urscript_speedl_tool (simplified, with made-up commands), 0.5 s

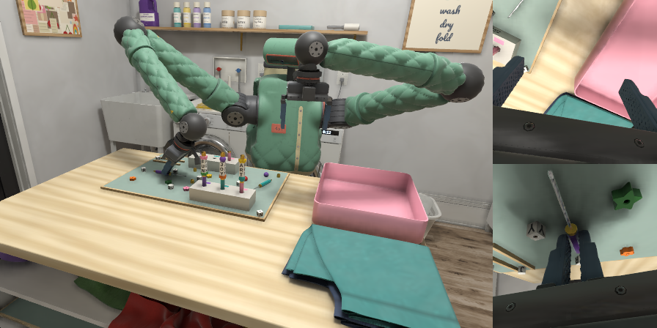R -268 429 1028, -51 83 23, -31 7 -95, 12. L 174 218 893, 0 100 0, 100 0 -5, 110. Camera 1322, 1 36 93, 100 -3 0

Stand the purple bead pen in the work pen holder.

right: speedl(in_tool([-0.007, -0.055, -0.058, 0.05, 0.45, -0.40]), a=5)
right: rq_move(236)
left: speedl(in_tool([0.001, -0.001, -0.001, 0.00, 0.00, 0.00]), a=5)
left: rq_move(0)
